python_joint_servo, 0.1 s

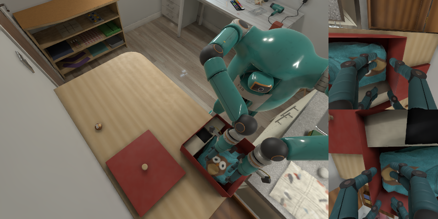R joints 110 22 -91 68 -92 75 77, 576 40 107, 37 -6 -93, -92 11 -37, 28, tips 0 -23 145, 12 23 147, -12 22 146. L joints 112 53 -105 89 -84 57 51, 587 152 106, 35 -4 -93, 93 -12 36, 27, tips 0 22 146, 12 -22 147, -12 -22 147. Torso joints 485. Base. Camera 836 -12 799, -37 -32 -87, -68 74 1
right.servo_j([1.926, 0.386, -1.591, 1.181, -1.614, 1.303, 1.340])
right.gripper.move(0.028)
right.move_thumb(0.000, -0.023, 0.145)
right.move_index(0.012, 0.023, 0.147)
right.move_middle(-0.012, 0.022, 0.146)
left.servo_j([1.956, 0.927, -1.829, 1.552, -1.472, 0.995, 0.895])
left.gripper.move(0.027)
left.move_thumb(0.000, 0.022, 0.146)
left.move_index(0.012, -0.022, 0.147)
left.move_middle(-0.012, -0.022, 0.147)
torso.move(0.485)
base.move(0.000, 0.000, 0.000)

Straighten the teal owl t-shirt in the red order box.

right.servo_j([1.944, 0.395, -1.553, 1.144, -1.545, 1.357, 1.279])
right.move_thumb(0.000, -0.023, 0.146)
right.move_index(0.012, 0.022, 0.146)
left.servo_j([1.974, 0.926, -1.799, 1.498, -1.380, 1.082, 0.811])
left.move_thumb(0.000, 0.023, 0.146)
